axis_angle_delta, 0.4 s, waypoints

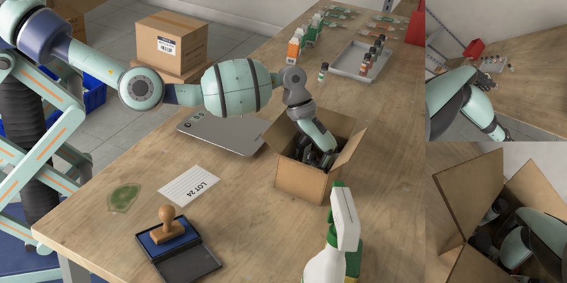R 679 -534 23, -19 -6 -98, 71 -70 -10, 17, tips 15 25 124, 15 70 125, 6 44 74, -10 40 66. L 543 -62 318, 0 0 -100, -100 0 0, 96, tips 15 12 123, 21 -106 124, 4 -106 125, -13 -107 122. Camera 225 -1265 690, 23 78 -59, 97 -25 5

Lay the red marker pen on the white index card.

right position: -0.1 0.0 -0.4; rotation: 0.46 0.88 0.07 0.4; gripper: 0.1; thumb: 0.1 1.1 -0.2; index: 0.2 -1.1 -0.2; middle: 0.0 0.0 -0.3; ring: 0.0 0.0 -0.3
left position: 0.1 -0.1 -0.1
